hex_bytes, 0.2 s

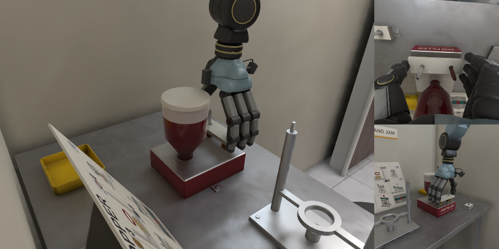R 84 366 630, -5 100 -5, 58 -1 -81, 132, tips 0 -78 177, 30 74 179, 0 77 179, -30 74 179. Camera 1268, 1 50 87, 100 -1 0

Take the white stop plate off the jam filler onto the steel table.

7EE80470C8008008003B38008008008007F28018007EE8058007EF801
